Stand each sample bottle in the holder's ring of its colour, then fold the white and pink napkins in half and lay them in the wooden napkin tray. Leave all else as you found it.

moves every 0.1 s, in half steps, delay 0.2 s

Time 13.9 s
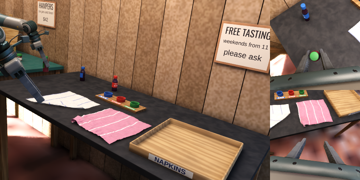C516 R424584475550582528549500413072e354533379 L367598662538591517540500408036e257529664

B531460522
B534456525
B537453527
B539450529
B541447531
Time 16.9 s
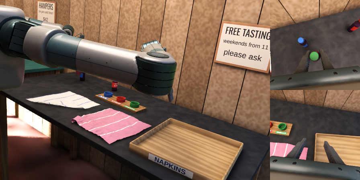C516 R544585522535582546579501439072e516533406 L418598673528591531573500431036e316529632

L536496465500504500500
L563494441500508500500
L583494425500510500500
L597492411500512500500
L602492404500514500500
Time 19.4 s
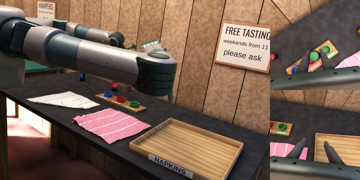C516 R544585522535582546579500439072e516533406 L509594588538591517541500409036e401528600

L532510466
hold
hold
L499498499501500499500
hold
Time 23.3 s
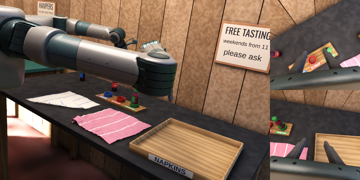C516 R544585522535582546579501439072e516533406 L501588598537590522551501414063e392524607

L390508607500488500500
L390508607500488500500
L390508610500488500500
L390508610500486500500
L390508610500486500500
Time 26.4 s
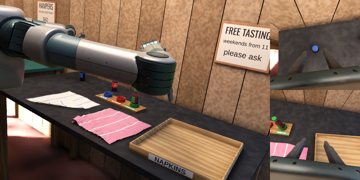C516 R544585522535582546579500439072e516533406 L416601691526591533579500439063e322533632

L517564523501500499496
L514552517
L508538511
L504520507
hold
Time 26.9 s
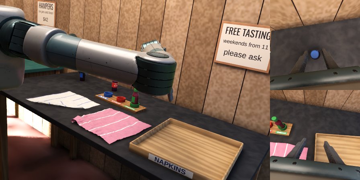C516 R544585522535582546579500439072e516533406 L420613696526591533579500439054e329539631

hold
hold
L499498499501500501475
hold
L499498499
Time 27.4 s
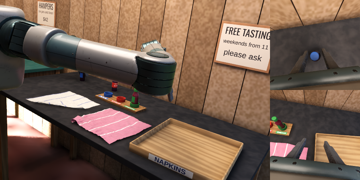C516 R544585522535582546579500439072e516533406 L420615696526591533579500439037e329540631

hold
hold
L499498499499500499491
hold
hold
hold
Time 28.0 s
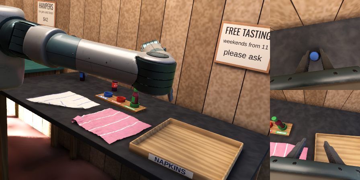C516 R544585522535582546579500439072e516533406 L420615696526591533579500439036e330540631

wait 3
L499498499
hold
hold
L503478492
L510456482
L520428466
L533412448
L548420426
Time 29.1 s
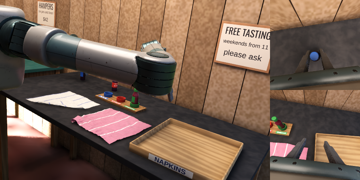C516 R544585522535582546579500439072e516533406 L422610694526591533579500439036e329537632

L562440406e531460500
L572462393e540472498
L576476389500500500500
L578484385
L578486385
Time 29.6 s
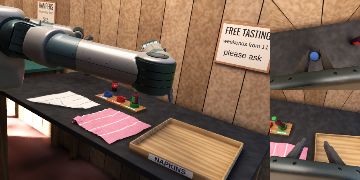C516 R544585522535582546579501439072e516533406 L434599677526591534579500439036e334530632

L578486382
L578486382
L576486384
L578488385
L579488384
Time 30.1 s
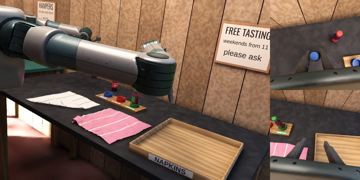C516 R544585522535582546579500439072e516533406 L449596654526591534579500439036e347528630

L578488385
L579488384
L576488384
L575494388
L569502396
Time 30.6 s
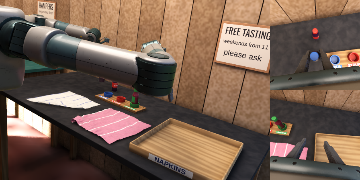C516 R544585522535582546579500439072e516533406 L465595631526591534579500439036e364527624

L556510414
L540516435
L523512461
hold
hold
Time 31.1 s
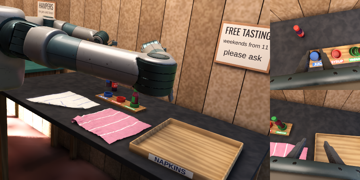C516 R544585522535582546579501439072e516533406 L476596615526591534579500439036e377528618

hold
hold
L496518499
L493540498
L493556498
L494560500
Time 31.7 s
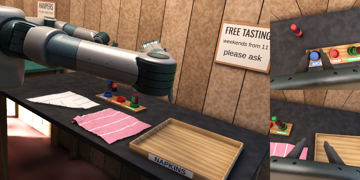C516 R544585522535582546579501439072e516533406 L477598614526591533579500439036e378530617

L494554500
L496546499
L497530497
hold
hold
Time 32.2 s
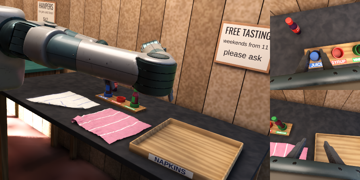C516 R544585522535582546579501439072e516533406 L476609614526591533579500439036e378536617

L497500500
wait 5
L496498501
hold
hold
hold
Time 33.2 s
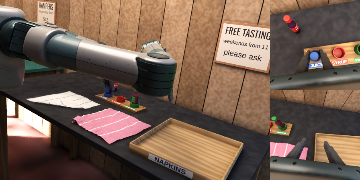C516 R544585522535582546579501439072e516533406 L476611614526591533579500439036e378537617

L497500500500500500524
hold
hold
hold
L497494500
L498474507
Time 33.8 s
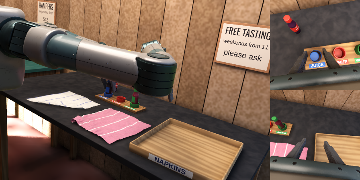C516 R544585522535582546579501439072e516533406 L476611614526591533579500439060e378537617

L498450518501500499505
L498424541
L496408562500500500508
L497418592
L497442615
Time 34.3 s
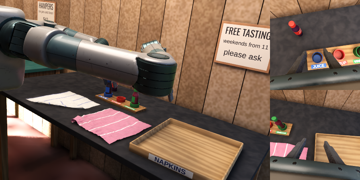C516 R544585522535582546579501439072e516533406 L476602619526590534579500439068e376531618

L497470629
L498488630501500499504
L497498612
L497502586
L497500551
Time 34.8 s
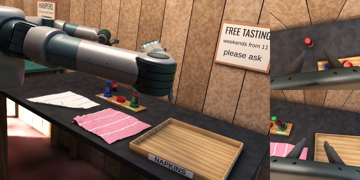C516 R544585522535582546579500439072e516533406 L477595643526591533579500439072e374528620

L497500525
hold
hold
hold
hold
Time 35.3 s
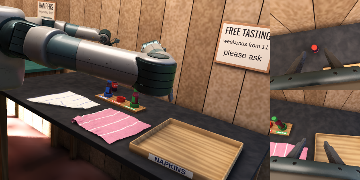C516 R544585522535582546579501439072e516533406 L477595649526590534579500439072e374529620

L501512504500500500497
L506530511500500500491
L514554520
L518568527500498500495
L519572529
L517570526500500500496
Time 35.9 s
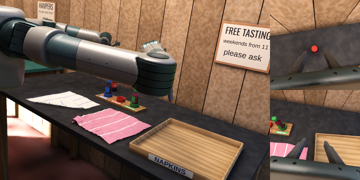C516 R544585522535582546579500439072e516533406 L479602652526591534579500439058e377533618

L512556521
L510544516
L506526511
hold
L499504501
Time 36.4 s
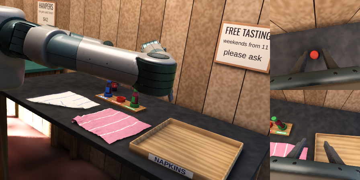C516 R544585522535582546579501439072e516533406 L482614656525591533579500439054e382540614

hold
hold
hold
L497498500499500499475
hold
hold
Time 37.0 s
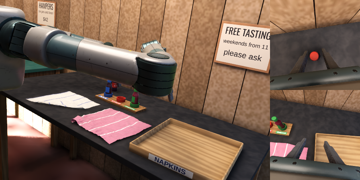C516 R544585522535582546579501439072e516533406 L482615656526591534579500439050e382541614

hold
L497498500500500500492
hold
hold
hold
L499474490
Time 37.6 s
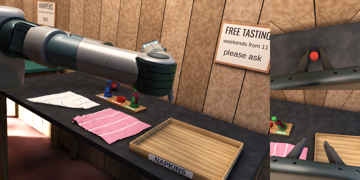C516 R544585522535582546579501439072e516533406 L482615656526591533579500439036e382541614

L502450479
L509420455
L515406429
L521416401
L527436379
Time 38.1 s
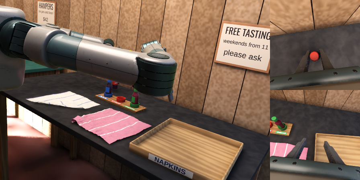C516 R544585522535582546579501439072e516533406 L484605651526591533579500439036e382535615

L530458365500500500500
L533470359
L533474356
L532478355
L532486358500500500500
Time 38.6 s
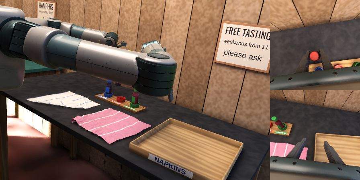C516 R544585522535582546579501439072e516533406 L490596626526591534579500439036e387528611

L530494365
L524504387
L518510415
L508510451
hold
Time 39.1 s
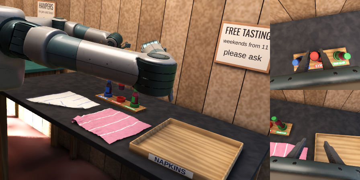C516 R544585522535582546579501439072e516533406 L495596601526590534579500439036e397527604

L499500490
L499498496
hold
hold
hold
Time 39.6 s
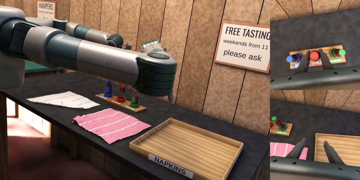C516 R544585522535582546579501439072e516533406 L496597598526591534579500439036e398528603

hold
L496518501
L496540501
L496558501
L497560500
L497556500
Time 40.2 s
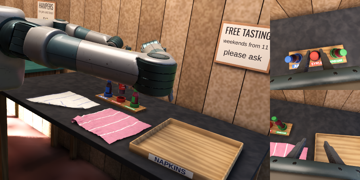C516 R544585522535582546579501439072e516533406 L496602598526591534579500439036e398530602

L497546500
L496532499
hold
hold
hold
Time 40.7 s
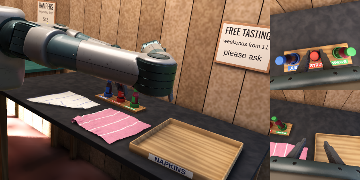C516 R544585522535582546579501439072e516533406 L496611598526591534579500439036e398536602

hold
R474500505497498500500 L497498500500500500525
R449504513496496501496 L497494500
R412508524491492503500 L496478499499498501500e504500496
R386512530489490506496 L496458499496496501500
R369514535486488505500 L496428499493492501500
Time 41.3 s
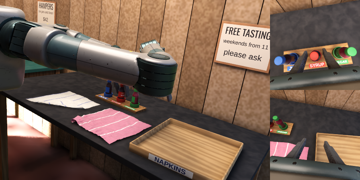C516 R540585523534583545580500440068e517534409 L496611598526591534579500439061e398536602

R360514536484486507497 L494406500491490503500
R355514538484486507500 L489386500490488504500
R354516536484486507497e525518621 L476382501489486506500
R354516536484486507500 L450394506486482505500
R354516536483486505497 L422418515484480507500
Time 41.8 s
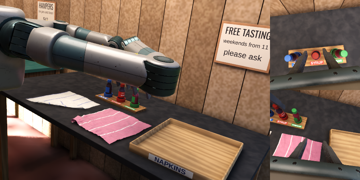C516 R514588531527588540585498447059e523538426 L495595598522593530583499444061e398526602

R352514538484486504500 L398454521484482507500
R354516539486486505497 L382484525486482505500
R354516539484486507500 L375508527486484505500
R354516536484488507497 L374520528489484506500
R354514536484486507500 L372526527489486506500
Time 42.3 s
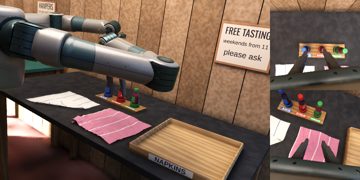C516 R486592539520592532589496455053e525542456 L479583602515596524589497454061e385521612

R354514536484486507500e460508671 L372528527489486506500
R354514536484486507500e450486669 L372528527489486506500
R354516536484486507495e440480665 L374530528489486506500
R354514536486486505500e434468659 L374530528489486506500
R355514535486486505497e424470652 L374530528489486506500
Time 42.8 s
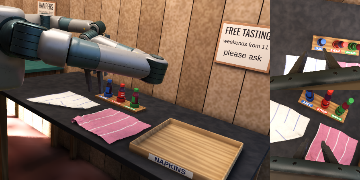C516 R458595547513596524593496464045e518543490 L455589608510598518593497464061e365525624

R355514535484486507500e416476643 L374528528489486506500
R355514535484486507497e403494636 L374528525487486507500
R355516535484488507500 L374530525487486507500
R355514535484488507497 L377528525489486506500
R355514535486486505500 L377528525489486506500
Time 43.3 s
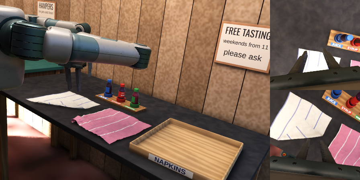C516 R429599555508599514596496473039e501539520 L430595614506599511596497473061e342529630

R357514534487486507497 L377528525489486506500
R361514532487486507500 L382526523489486506500
R370514529487488507500 L392524521490488504500
R392510524489490506500 L414518517493490504500
R416508517491492506500 L433514512494494503500
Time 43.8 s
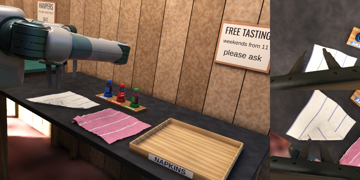C516 R401602562503600504598498482033e479543540 L406601620502600503598499482061e319533632

R449504511 L462508507497496503500
L482502501
hold
L497498497
hold
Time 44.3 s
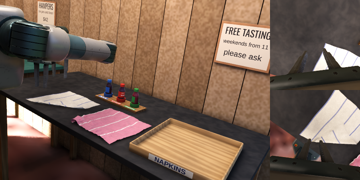C516 R388603566500600499599500486033e469544545 L396603622500600500599500486061e311534631

hold
hold
hold
R503498494 L504496496
hold
hold
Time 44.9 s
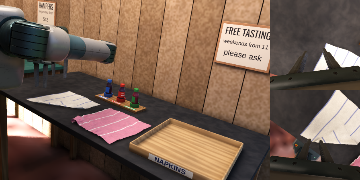C516 R388603566500600500599500486033e469544545 L396603622500600500599500486061e311534631

hold
hold
R494504500500508500500 L509502494500506500496
R489508500500516500500 L517508489500516500490
R480516503500526500500 L531516483500526500500
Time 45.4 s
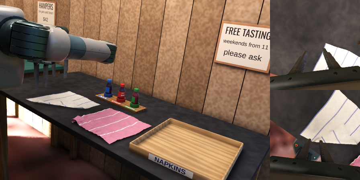C516 R388604566500600500599500486033e469544545 L396603622500600500599500486058e312534631

R473520504501536499500 L540520481500536500493
R467524507501542499500 L547524477500542500500
R465526507501546499500 L550526474500546500493
R466526505501546501500 L550528474500546500500
R466528505501546501500 L551530475500546500495
